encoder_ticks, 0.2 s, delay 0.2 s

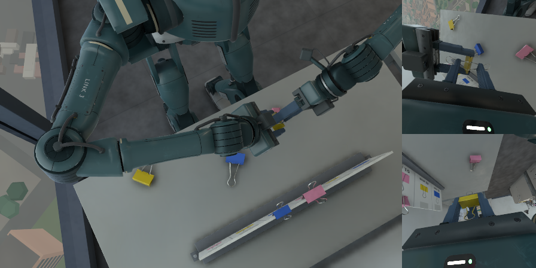R joints 104 44 -105 120 -65 38 154, 376 -2 185, -1 71 -71, -100 -1 1, 40. L joints 103 48 -101 122 -65 42 -116, 374 18 199, 0 -71 -71, 1 71 -71, 38. Torso joints 332. Base. Camera 495 -271 1003, -21 12 -97, 47 88 1
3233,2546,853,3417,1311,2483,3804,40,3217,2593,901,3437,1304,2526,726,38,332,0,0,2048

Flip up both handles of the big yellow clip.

3232,2545,852,3417,1308,2480,3804,31,3205,2542,864,3427,1254,2472,764,38,333,0,0,2048
